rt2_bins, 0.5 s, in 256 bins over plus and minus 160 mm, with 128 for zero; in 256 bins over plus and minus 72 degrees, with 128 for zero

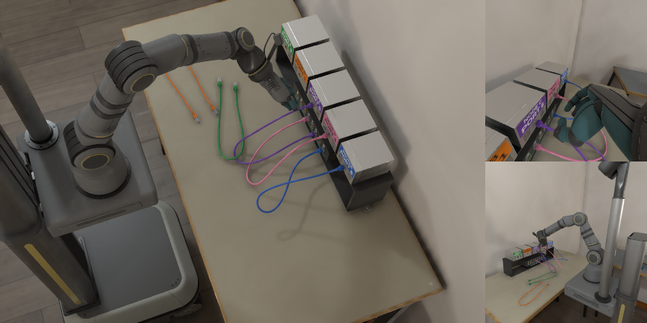R 578 -15 1008, 60 -2 -80, -5 -100 -1, 7, tips 14 25 90, 15 53 92, 6 37 61. Base. Camera 130 -761 2351, 17 42 -89, 94 -35 2

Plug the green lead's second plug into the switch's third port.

0 126 132 128 121 124 133 219 128 126 128 127 130 127 128 128 128 128 128 128
